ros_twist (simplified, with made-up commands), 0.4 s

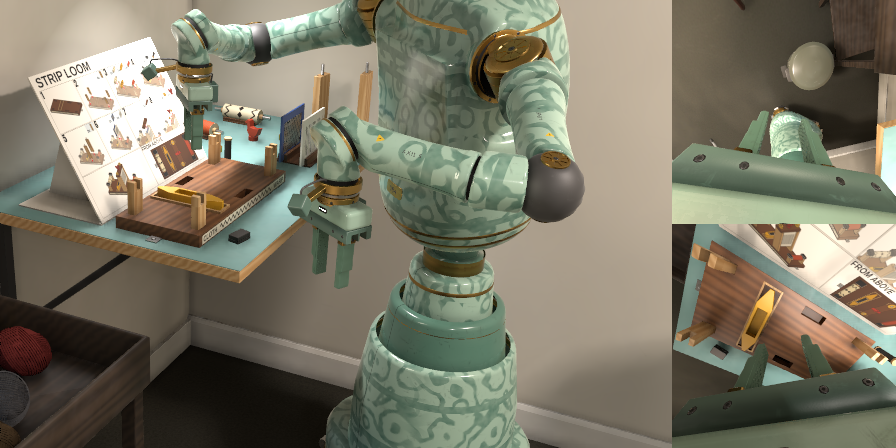R 477 -257 140, 1 0 -100, -4 -100 0, 47. L 431 325 125, 0 -1 -100, 25 -97 1, 43. Base. Camera 957 1424 741, -40 -82 -40, -91 40 7

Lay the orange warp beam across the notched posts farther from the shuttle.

right_twist: {linear: {x: -0.129, y: -0.194, z: -0.011}, angular: {x: -0.01, y: 0.00, z: -0.52}}
right_gripper: {position: 0.055}
left_twist: {linear: {x: 0.000, y: 0.000, z: 0.000}, angular: {x: 0.00, y: 0.00, z: 0.00}}
left_gripper: {position: 0.043}
cmd_vel: {linear: {x: 0.000, y: 0.000}, angular: {z: 0.000}}
